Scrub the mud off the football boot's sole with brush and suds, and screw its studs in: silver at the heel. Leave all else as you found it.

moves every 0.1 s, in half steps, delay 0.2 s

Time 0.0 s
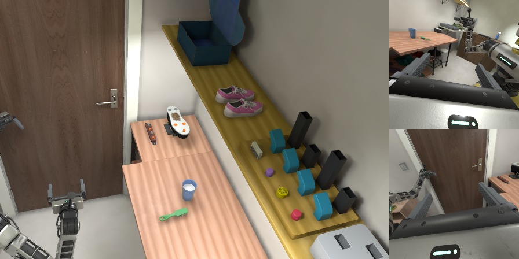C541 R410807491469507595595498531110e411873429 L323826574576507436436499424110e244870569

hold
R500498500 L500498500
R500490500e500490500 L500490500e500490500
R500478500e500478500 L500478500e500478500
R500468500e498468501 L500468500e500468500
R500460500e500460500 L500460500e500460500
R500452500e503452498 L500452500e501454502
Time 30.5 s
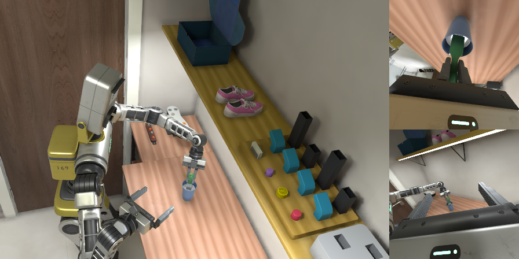C541 R505754443561507579579498439110e454820407 L543854546492586450599500484018e489810614

hold
hold
L500482500
L500464500
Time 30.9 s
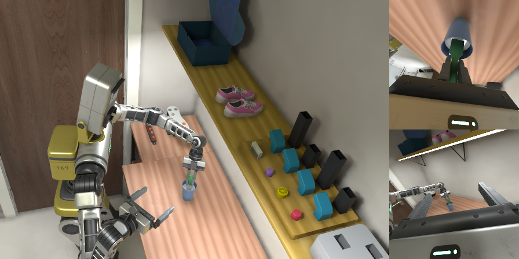C541 R505754443561507579579498439110e454820407 L543855546492587451599500484018e489810614

L500446500
L500436500
L498434504503502500500
L496438515507502500500
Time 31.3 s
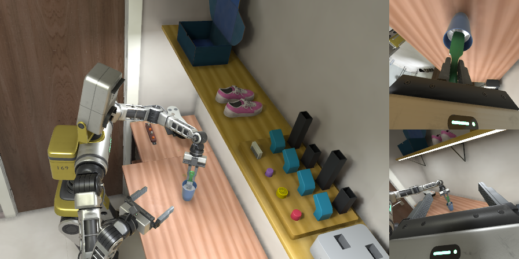C541 R505754443561507579579498439110e454820407 L543845546492587451599500484018e490806615

L489458546515500496500
L480482577525500494500
L476498598532502493500
L473502605535502494500
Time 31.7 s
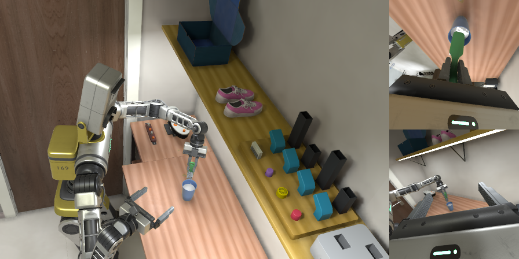C541 R505754443561507579579498439110e454820407 L541835555494592461599499484018e489799621

L472502606538502494500
L473502608538502494500
L475502606537504492500
L475500606537504492500
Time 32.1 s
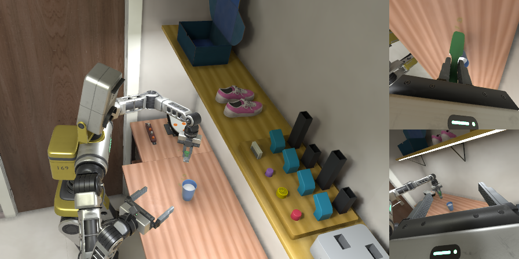C541 R505754443561507579579498439110e454820407 L535836578499599488598499482018e482794631

L473500608537502492500
L473498608537502492500
L473500608537502492500
L475502606537502492500
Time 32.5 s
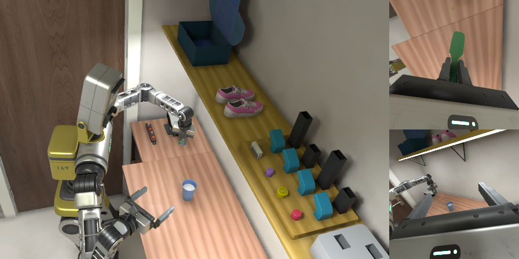C541 R505754443561507579579498439110e454820407 L529836602505599516598498479018e472791640

L473506605537502492500
L473510605537502492500
L475514604537502492500
L474516602537502492500
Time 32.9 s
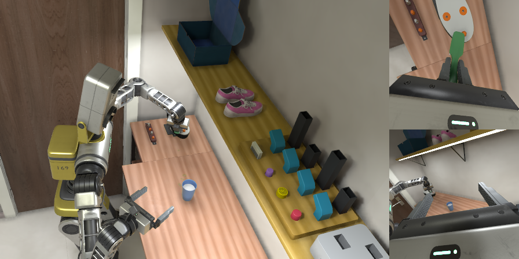C541 R505754443561507579579498439110e454820407 L523837625511590542597499477018e461789647

L474518602537502492500
L476518598537502492500
L479520583531500494500
L484526562522500496500
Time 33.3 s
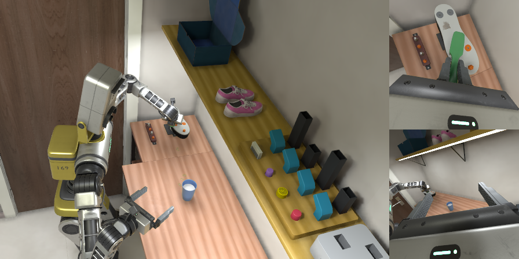C541 R505754443561507579579498439110e454820407 L517841648516574565597500476018e449789652

L491530534512500496500
L496530511e502502499
L500518500e504500499
Le504498499
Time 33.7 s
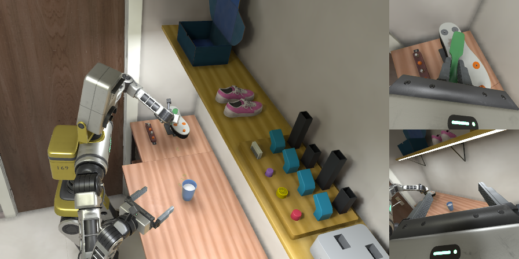C541 R505754443561507579579498439110e454820407 L515847656518567572597500476018e446790652

hold
hold
L500502500
L499510508
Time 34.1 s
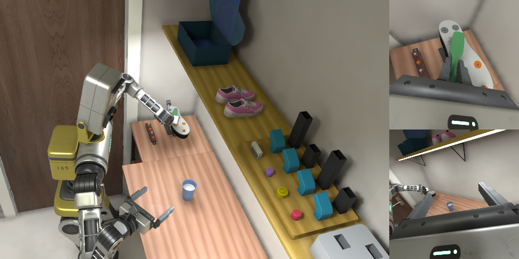C541 R505754443561507579579498439110e454820407 L515848656518567572597500476018e446790652

L496516518
L490514540
L485508554
L488510534
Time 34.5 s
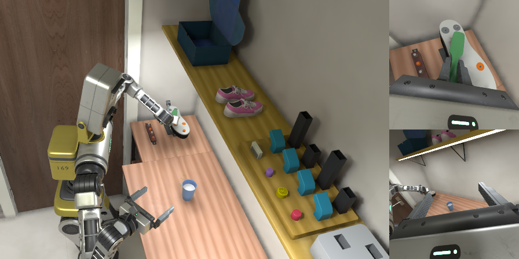C541 R505754442561507579579498439110e454820407 L514850661518566573597500476018e444790653

L497508500
L504508469
L507508460
L498508497
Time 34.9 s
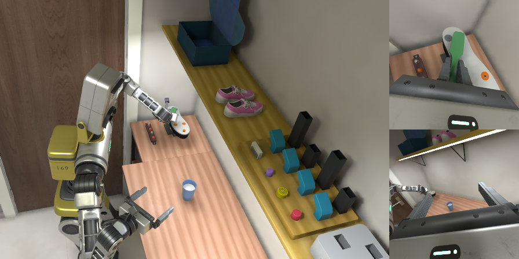C541 R505754442561507579579498439110e454820407 L513850663518565573597500476018e443789653

L486508538
L492508529
L504508492
L514508469
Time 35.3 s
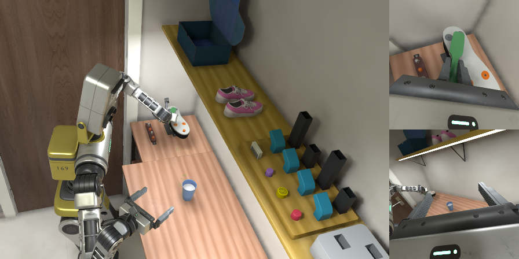C541 R505754443561507579579498439110e454820407 L512850665518566573597500476018e441789653

L513508470
L498508511
L485508544
L492508519
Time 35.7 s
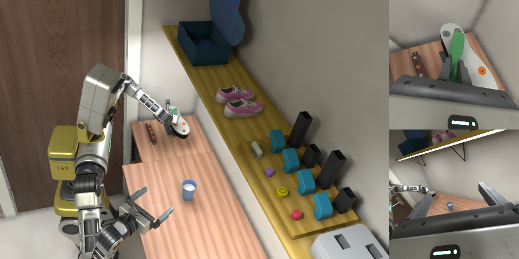C541 R505754442561507579579498438110e454820407 L514850663518566573597500476018e443790653

L506508471
L519510438
L522508429
L517508440
